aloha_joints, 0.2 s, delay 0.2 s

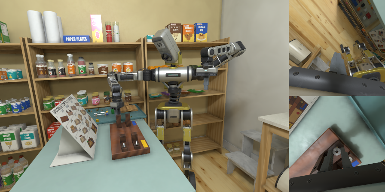R joints 90 78 -101 108 -94 79 125, 386 -385 84, 0 0 -100, -100 8 0, 23. L joints 141 45 -125 112 -57 83 25, 380 200 288, 0 0 -100, -48 -88 0, 0. Torso joints 459. Base. Camera 1345 5 439, -96 -19 -20, -19 98 -4
[2.469, 0.788, -2.181, 1.956, -0.989, 1.455, 0.445, 0.00, 1.563, 1.363, -1.765, 1.881, -1.636, 1.376, 2.176, 0.21, 0.459, 0.000, 0.000, 0.000]

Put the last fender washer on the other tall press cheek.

[2.469, 0.788, -2.181, 1.956, -0.989, 1.455, 0.445, 0.00, 1.543, 1.356, -1.773, 1.870, -1.647, 1.350, 2.175, 0.16, 0.459, 0.000, 0.000, 0.000]
